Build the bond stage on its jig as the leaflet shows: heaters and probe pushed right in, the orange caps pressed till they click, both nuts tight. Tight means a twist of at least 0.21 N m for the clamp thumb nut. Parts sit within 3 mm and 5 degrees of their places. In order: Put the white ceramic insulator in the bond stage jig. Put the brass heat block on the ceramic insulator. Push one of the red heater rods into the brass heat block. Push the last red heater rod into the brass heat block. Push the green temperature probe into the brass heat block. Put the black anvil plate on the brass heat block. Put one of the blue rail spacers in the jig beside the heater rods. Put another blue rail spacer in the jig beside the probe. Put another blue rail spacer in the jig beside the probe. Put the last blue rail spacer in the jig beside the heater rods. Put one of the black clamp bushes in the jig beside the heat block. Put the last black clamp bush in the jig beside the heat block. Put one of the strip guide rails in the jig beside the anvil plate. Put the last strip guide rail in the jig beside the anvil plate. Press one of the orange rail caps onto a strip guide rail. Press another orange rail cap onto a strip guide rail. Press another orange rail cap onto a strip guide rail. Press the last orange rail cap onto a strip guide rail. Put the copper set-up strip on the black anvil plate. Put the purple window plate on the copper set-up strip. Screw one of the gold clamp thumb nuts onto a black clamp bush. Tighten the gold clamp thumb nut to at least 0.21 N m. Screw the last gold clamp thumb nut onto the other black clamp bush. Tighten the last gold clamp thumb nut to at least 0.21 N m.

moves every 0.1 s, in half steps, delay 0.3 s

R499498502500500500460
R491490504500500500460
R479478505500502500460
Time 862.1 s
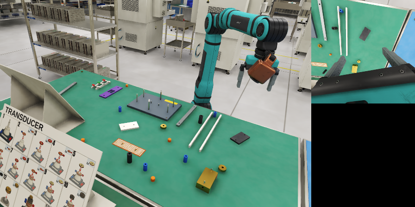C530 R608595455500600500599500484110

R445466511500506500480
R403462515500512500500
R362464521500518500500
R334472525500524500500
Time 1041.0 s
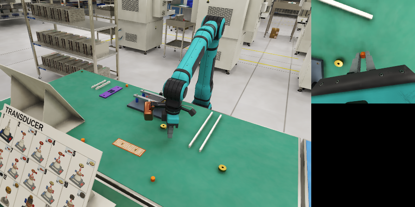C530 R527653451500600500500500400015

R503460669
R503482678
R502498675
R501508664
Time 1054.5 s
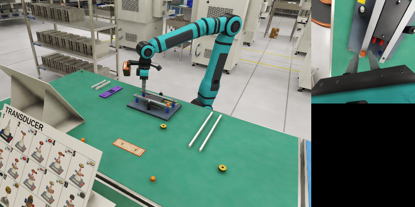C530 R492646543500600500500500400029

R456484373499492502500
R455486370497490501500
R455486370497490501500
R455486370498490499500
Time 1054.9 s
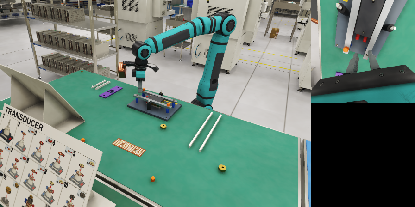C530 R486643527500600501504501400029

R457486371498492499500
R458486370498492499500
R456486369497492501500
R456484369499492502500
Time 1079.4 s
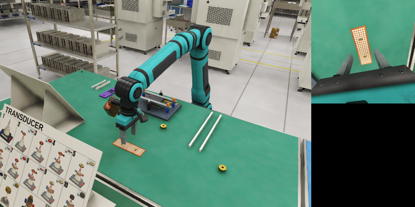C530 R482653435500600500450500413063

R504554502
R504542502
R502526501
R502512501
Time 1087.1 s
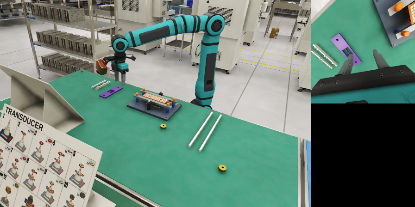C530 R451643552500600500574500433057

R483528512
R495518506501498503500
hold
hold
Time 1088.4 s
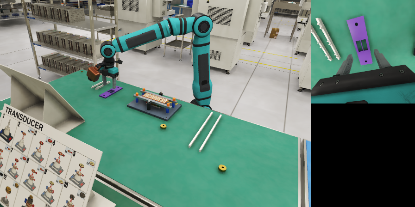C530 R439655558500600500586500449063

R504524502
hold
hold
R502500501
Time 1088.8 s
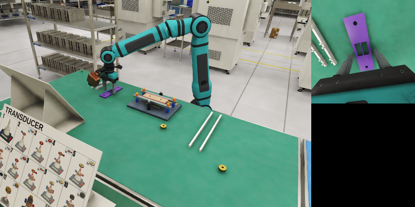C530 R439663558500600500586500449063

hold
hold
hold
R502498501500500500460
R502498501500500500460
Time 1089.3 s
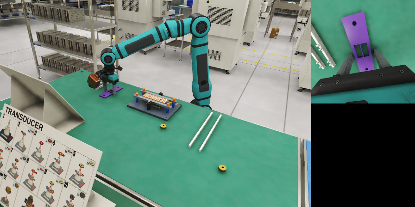C530 R439664558500600500586500449063

R502498501500500500460
R502496501500500500490
R502494501500500500490
R502478501500500500490
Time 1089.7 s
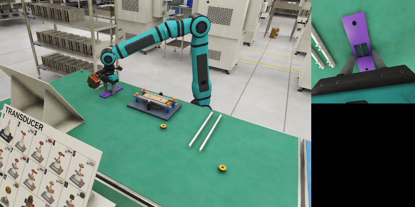C530 R439664558500600500586500449050

R504454500
R521414493
R544384479
R580374460
R613384442
R639412426
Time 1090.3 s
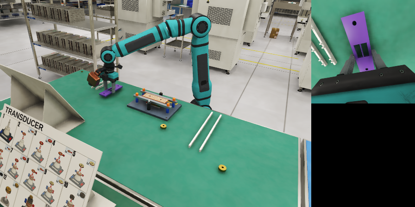C530 R440657558500600500586500449050

R656438419
R666464413498498499500
R671480411
R674492410
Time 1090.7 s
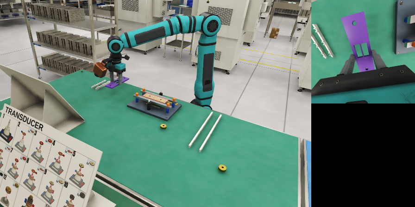C530 R456641549499600500586501449050

R673500412
R668508414
R655514421
R625518437
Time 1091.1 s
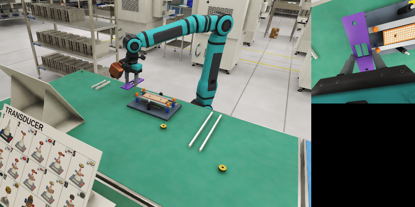C530 R481638535499600500586501450050

R589520455
R554518473
R529512486
hold
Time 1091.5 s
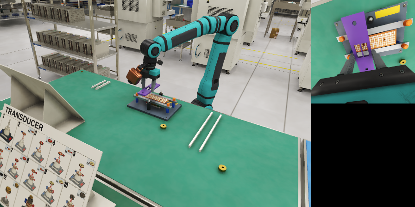C530 R503640524499600500586501450050

R507502499
hold
hold
hold
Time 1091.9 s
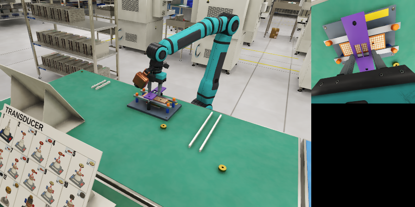C530 R508642521500600500586500450050

hold
R500500500
R500502500
R500506500
R502510501
R501512503
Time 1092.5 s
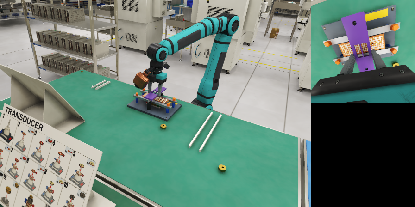C530 R508643521500600500586500450050

R501512503
R501512503
R502514501
R502514501
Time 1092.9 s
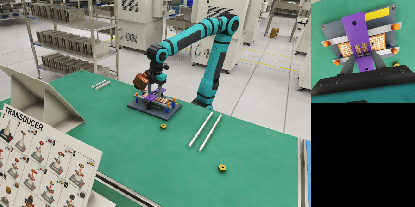C530 R508644521500600500586500450050

R500512500
hold
hold
R500500504
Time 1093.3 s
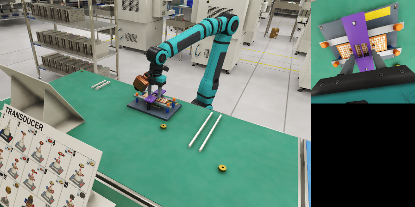C530 R508647521500600500586500450050

R503500504
R504498500
R503498499
R499498502
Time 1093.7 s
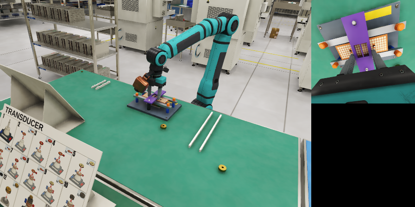C530 R508648521500600500586500450050

R501498503
R503498504
R504498502
R502500501
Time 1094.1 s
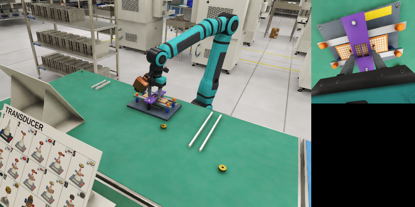C530 R508648521500600500586500450050

R500502500
R500506500
hold
hold
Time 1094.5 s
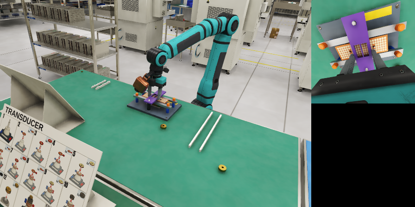C530 R508648521500600500586500450050

R502500501
hold
hold
R502500501500500500515
R502500501500500500507
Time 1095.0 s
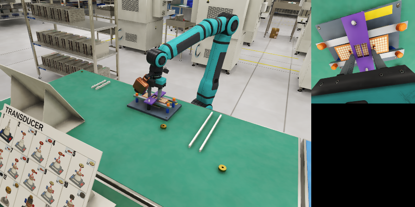C530 R508649521500600500586500450050

hold
R501498503
R501490503
R501474503
R502456496
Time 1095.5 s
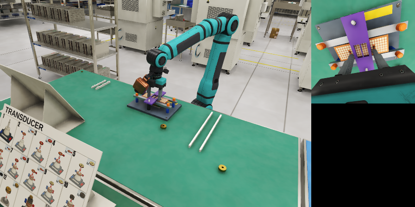C530 R508649521500600500586500450057

R505440485500496500500
R513434460500490500500
R524442420500478500500
R535454381500464500500
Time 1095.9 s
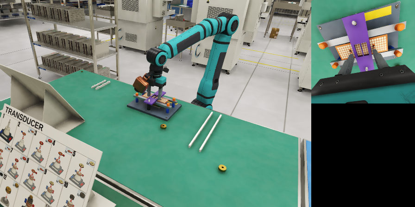C530 R508646521500600500586500450057

R541472351500452500500
R546490335498446499500
R549512330498442499500
R546536340498446499500
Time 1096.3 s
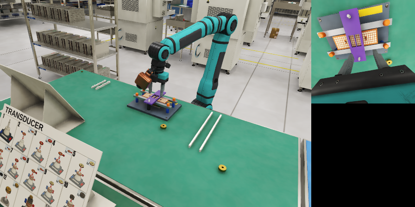C530 R511638509500600501592501460057

R540564366498454499500
R530578399498466499500
R520576438
R512560468498490499500
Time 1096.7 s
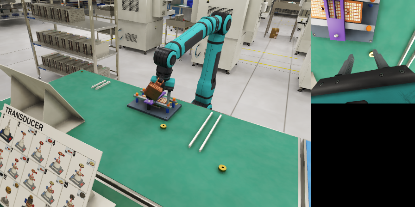C530 R518639484499600501599501488057

R506540487
hold
hold
hold
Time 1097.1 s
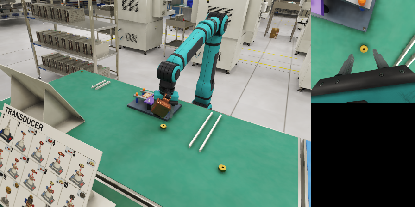C530 R521650474500600500600500499057

hold
hold
hold
R501518503500500500486
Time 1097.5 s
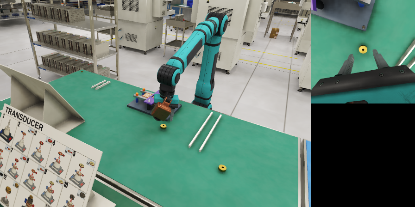C530 R521652473500600500600500500057

R501534503
R501548503
R502550501
R502544501
R502538501
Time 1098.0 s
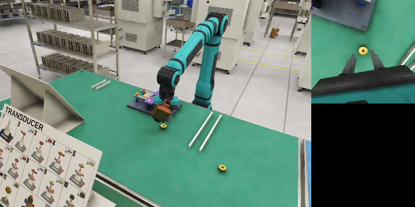C530 R521656473500600500600500500043

R502524501
hold
hold
hold
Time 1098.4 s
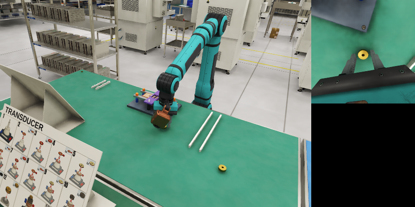C530 R521663473500600500600500500043

hold
R501498503500500500460
R501498503500500500460
R501498503500500500469
hold
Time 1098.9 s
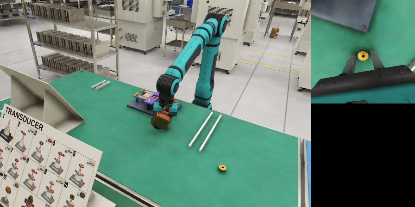C530 R521663473500600500600500500041

R502488501500498500500
R502474501
R500446504500482500500
R496414512500456500500
R491394522500430500500
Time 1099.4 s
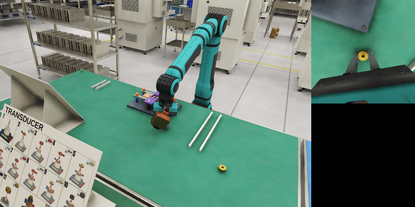C530 R521663473500600500600500500029

R486390533500412500500
R478402545500402500500
R472420557502398501500
R465440570502396501500
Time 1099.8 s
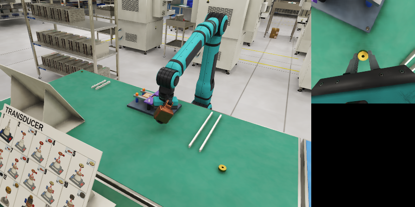C530 R520651475500600500597500522029

R460458581502394501500
R453472590502392501500
R448486599502390501500
R446498605502396501500
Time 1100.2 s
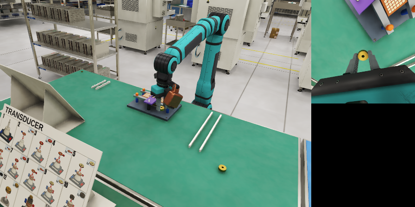C530 R516640483500600500573500569029

R446508609502408501500
R452514597502430501500
R463518575
R476520548502478501500
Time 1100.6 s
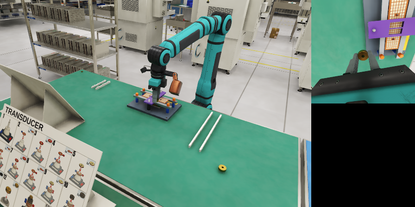C530 R508638498500600499525501597029

R487516527
R494510513
R499504506
hold
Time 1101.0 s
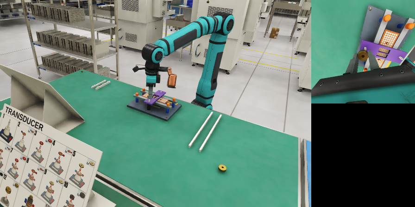C530 R502641509500600500501500600029

hold
hold
hold
R502500501
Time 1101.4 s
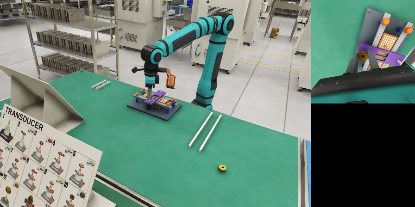C530 R501642509500600500500500600029

R504502502
R504506502
R504508502
R504510502
R502512501
R502514501
